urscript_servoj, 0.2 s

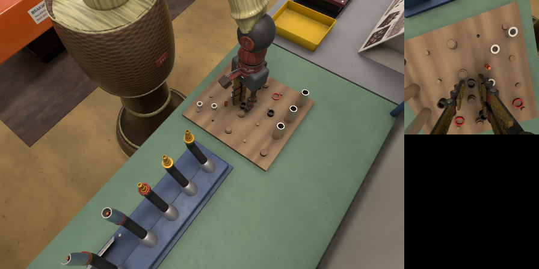R joints 1 20 42 92 0 25 -73, 542 -5 24, 0 0 -100, -95 31 0, 30. Torso joints 266. Camera 719 -423 711, -29 33 -90, 82 58 -5
servoj([0.0121, 0.3529, 0.7415, 1.6087, 0.0047, 0.4379, -1.2685])
rq_move(198)
set_torso([0.266])

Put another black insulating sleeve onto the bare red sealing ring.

servoj([0.0120, 0.3555, 0.7406, 1.6062, 0.0033, 0.4399, -1.2672])
rq_move(226)
